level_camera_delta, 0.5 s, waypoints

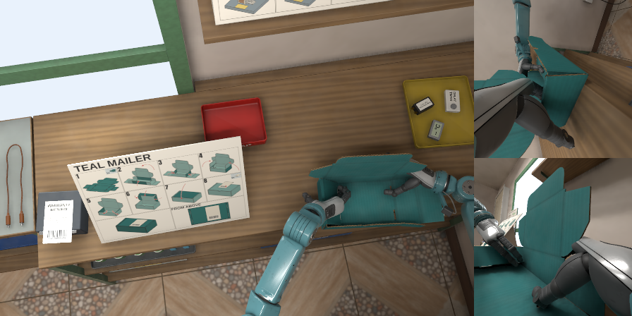R 408 1365 378, -83 55 -10, -46 -55 70, 70, tips 22 7 122, 21 92 125, 4 92 125. L 234 1365 334, -10 76 64, -99 -3 -12, 85, tips 16 0 126, 21 -100 126, 4 -100 126. Base. Camera 2196, 0 95 31, 100 0 0

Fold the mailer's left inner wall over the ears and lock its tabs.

R497519499504500498513t471487495i500500500m500500500 L502509505503501502491t500494501i500505501m500502500 B500500500
